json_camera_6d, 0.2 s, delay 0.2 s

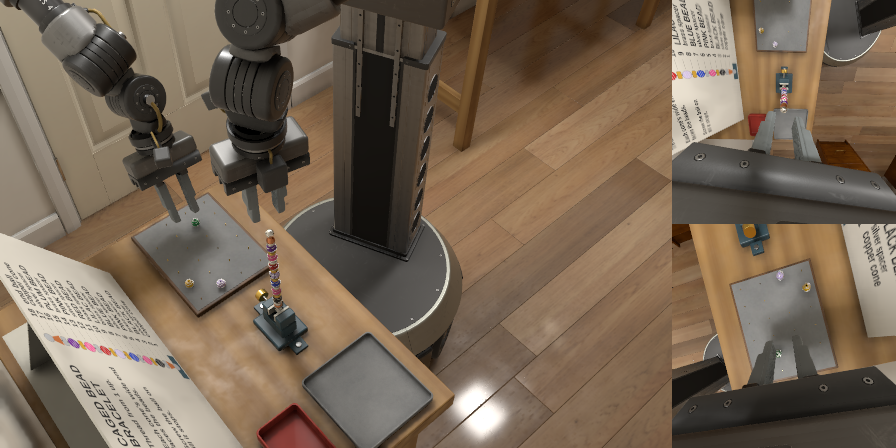R -255 -24 1257, 25 83 51, -79 48 -38, 25. L -91 -23 978, 0 63 78, 88 -37 30, 25. Base. Camera 1045, 0 -63 -78
{"right": {"position": [-0.255, -0.024, 1.257], "rotation": [0.558, 0.303, -0.772, -0.791, 0.477, -0.384], "gripper": 0.025}, "left": {"position": [-0.091, -0.023, 0.978], "rotation": [-0.475, -0.685, 0.553, 0.880, -0.369, 0.298], "gripper": 0.025}, "base": [0.000, 0.000, 0.000]}

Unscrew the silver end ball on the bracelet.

{"right": {"position": [-0.255, -0.024, 1.257], "rotation": [0.559, 0.302, -0.772, -0.790, 0.478, -0.385], "gripper": 0.025}, "left": {"position": [-0.091, -0.017, 0.983], "rotation": [-0.438, -0.699, 0.565, 0.899, -0.341, 0.275], "gripper": 0.025}, "base": [0.000, 0.000, 0.000]}
